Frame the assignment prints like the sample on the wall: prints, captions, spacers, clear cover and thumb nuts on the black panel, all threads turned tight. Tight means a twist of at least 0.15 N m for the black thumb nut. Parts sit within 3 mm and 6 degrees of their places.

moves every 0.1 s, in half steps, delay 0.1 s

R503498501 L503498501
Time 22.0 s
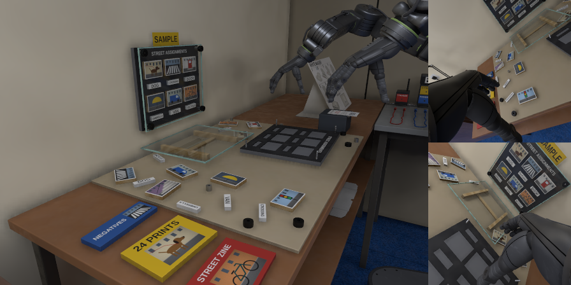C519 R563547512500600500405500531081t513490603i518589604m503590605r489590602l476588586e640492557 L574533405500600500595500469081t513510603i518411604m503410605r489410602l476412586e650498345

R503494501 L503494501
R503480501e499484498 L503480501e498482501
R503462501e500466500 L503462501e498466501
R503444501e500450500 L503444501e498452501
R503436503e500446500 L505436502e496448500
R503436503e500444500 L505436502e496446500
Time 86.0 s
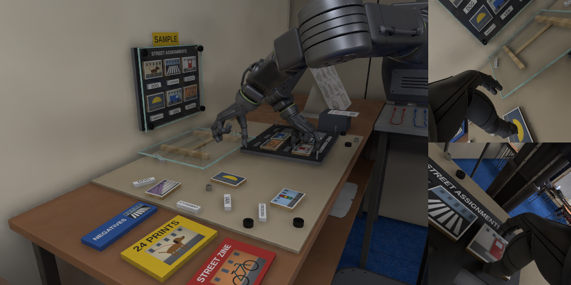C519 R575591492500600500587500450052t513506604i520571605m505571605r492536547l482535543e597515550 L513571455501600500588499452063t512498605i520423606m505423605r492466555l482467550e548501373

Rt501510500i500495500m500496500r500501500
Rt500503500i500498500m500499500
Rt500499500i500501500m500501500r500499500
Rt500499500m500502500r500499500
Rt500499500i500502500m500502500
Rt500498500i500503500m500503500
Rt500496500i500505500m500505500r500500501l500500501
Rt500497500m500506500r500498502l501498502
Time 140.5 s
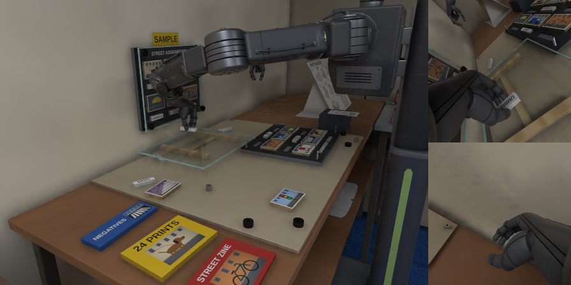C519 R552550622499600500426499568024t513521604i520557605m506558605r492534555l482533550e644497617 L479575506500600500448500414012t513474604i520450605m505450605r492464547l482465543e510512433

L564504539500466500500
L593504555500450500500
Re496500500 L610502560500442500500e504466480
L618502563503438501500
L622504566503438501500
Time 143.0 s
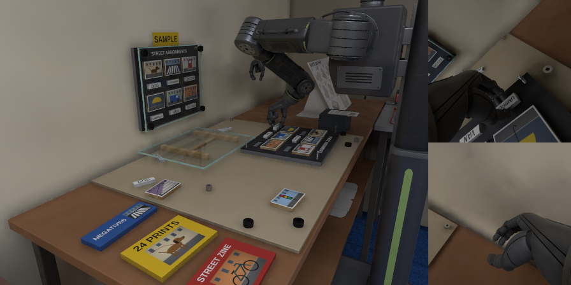C519 R551550622499600500426500568024t513521604i520557605m506558605r492534555l482533550e644497617 L564589555499600500587501451012t512474605i520450605m506450605r492464547l482465543e533503508

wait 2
L498498496
hold
Lt502487496i499505498
L500498496
hold
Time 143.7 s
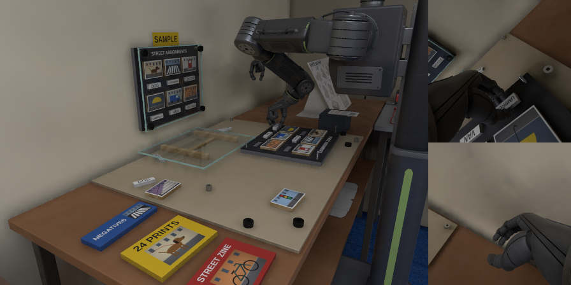C519 R551550622499600500426500568024t513521604i520557605m506558605r492534555l482533550e644497617 L564589555499600500587500450012t513474605i520450605m506450605r492464547l482465543e533503508

hold
hold
L498504501499504498500
L497508503501506497500e490514492
L497510503e489520490
L500510500e492524493
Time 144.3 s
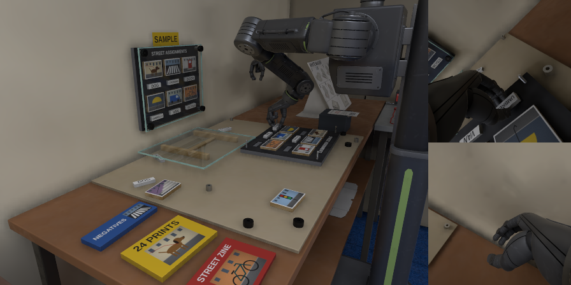C519 R552550622499600500426500568024t513521604i520557605m506558605r492534555l482533550e644497617 L563590556500600500586500449012t513474605i520450605m506450605r492464547l482465543e532505507

Le496520495
L501504497
hold
hold
hold
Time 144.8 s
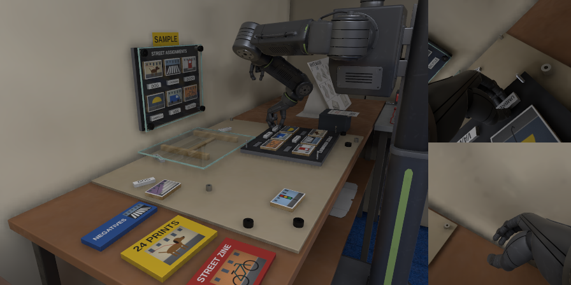C519 R552550622499600500426500568024t513521604i520557605m506558605r492534555l482533550e644497617 L563591556501600500586500448012t513474605i520450605m506450605r492464547l482465543e531507506

hold
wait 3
Lt500494498i499503499m499504498
Lt500499500i500501500m500501500
Lt500501500i500499500m500499500
Lt500501500i500498500m500498500
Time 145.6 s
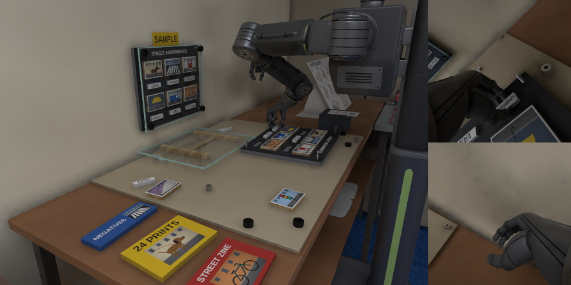C519 R551550622499600500426500568024t513521604i520557605m506558605r492534555l482533550e644497617 L563591556501600500586500448014t513476605i520449605m506450605r492464547l482465543e531507506

Lt500502500i500497500m500497500
Lt500503500i500497500m500497500
Lt500505500i500495500m500494500r500500501l500500502
Li500496500r500502505l500501503
Lt500504500m500497500l501503504
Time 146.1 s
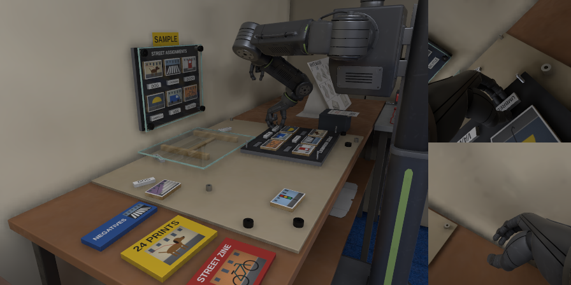C519 R552550622499600500426500568024t513521604i520557605m506558605r492534555l482533550e644497617 L563591556501600500586500448023t513479605i520444605m506444605r492465549l482465544e531507506

Lr500501503l501501504
L501490497t499502500r500500502l500500503
Re500500500 L501472497t500499500r500500502l500500502e501474502
L482456504500506500500i500499500m500499500e484468483
L448452510500514500500r500500502l500500501e457476453
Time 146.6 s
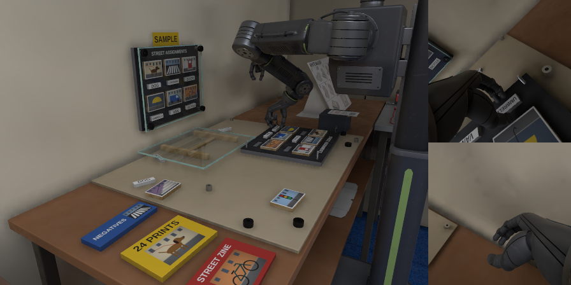C519 R552550622499600500426500568024t513521604i520557605m506558605r492534555l482533550e644497617 L563588556501600500585500448025t513480604i520443605m506443605r492466554l482467549e530504506

L411460520500524500500t500499500l500500501e445482435
L380474525500532500500e438490420
L364486530501536502500r500500501e440492415
L359492533501538502500e443520412
L357500533501538502500e452536418
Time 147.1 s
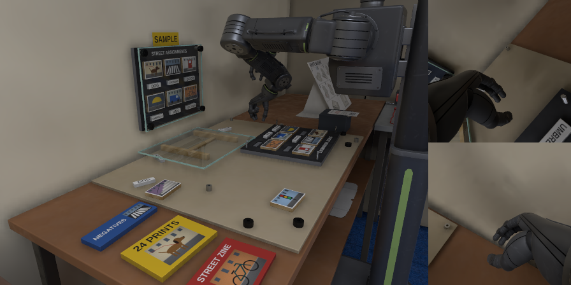C519 R551550622499600500426500568024t513521604i520557605m506558605r492534555l482533550e644497617 L541583562501600499572499431025t513480604i520442605m506442605r492466555l482467550e519502491

L355508532503538501500e464538430
L364518528503536501500
L378522526503532501500
L410524519503524501500
L448516510
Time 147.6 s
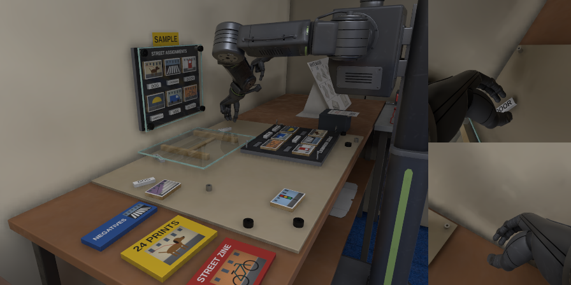C519 R551550622499600500426500568024t513521604i520557605m506558605r492534555l482533550e644497617 L515586568501600499554499416025t513480604i520442605m506442605r492466555l482467550e514508482

hold
hold
hold
hold
L498522496
L497544497
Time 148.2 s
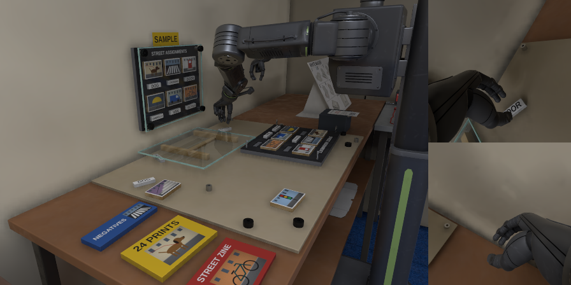C519 R552550622499600500426500568024t513521604i520557605m506558605r492534555l482533550e644497617 L512587569500600500552500415025t513480604i520442605m506442605r492466555l482467550e514509482

L497548497e506546504
L498540496t500497500i500503500m500503500e505544502
Lt500495500i500505500m500505500e503530497
Lt500495500i500505500
L501502497t500496500i500505500m500505500
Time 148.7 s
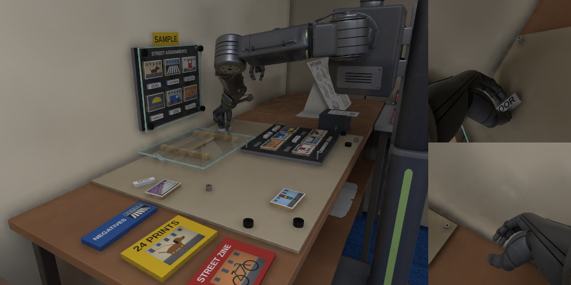C519 R551550622500600500426500568024t513521604i520557605m506558605r492534555l482533550e644496617 L511595569500600500552500415018t513476605i520445605m506445605r492466555l482467550e515516482

Lt500496500i500505500m500505500
Lt500498500i500505500m500505500
Lt500496499i499502499m499501499
Lt501491497i499503498m499502498r500500498l500500498
L501496497t501487496i499504498m499504498l501500498
L501482497m500504498r500500497
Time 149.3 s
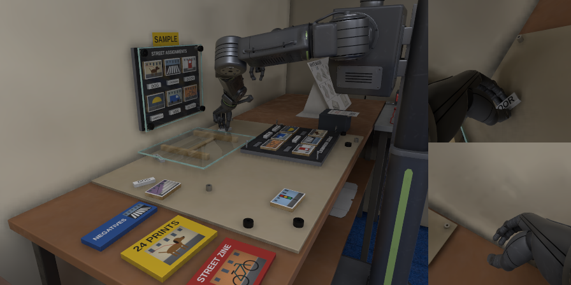C519 R551550622499600500426500568024t513521604i520557605m506558605r492534555l482533550e644496617 L511595569500600500552500415013t513474604i520449605m505448605r492466554l482467549e515516482

L504466494500504500500i499506498m500506497l501499498
L518456472500526500500i499507498r500500498
L536456449500552500500m500506498r500500498l500500498
L551464429500574500500e475440439
Re496500500 L560474418500584500500i499506498m500505498r500500498l500500498e481432443
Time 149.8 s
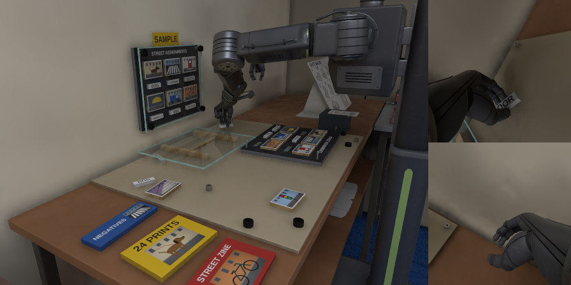C519 R551550622499600500426500568024t513521604i520557605m506558605r492534555l482533550e644496617 L514589565500600500537500407012t513473604i520449605m505449605r492466551l483467546e511510474

L562482413499588498500e488430453
L562486413499590498500r500500498l500500498e490450448
L562488413500590500500e489486441
L565490414502590499500
L566490413502592499500r499499499l500499499
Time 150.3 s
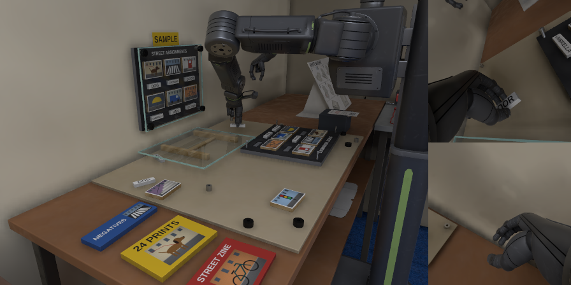C519 R552550622499600500426500568024t513521604i520557605m506558605r492534555l482533550e644496617 L526585548499600499477499403012t513473604i520449605m506449605r492466549l482467544e509502462

L566492413501592497500
L566494413501594497500
L565494416501592497500e501540462
L565496416499592498500r500499499l500499500e501528473
L565498414499592498500e501516488
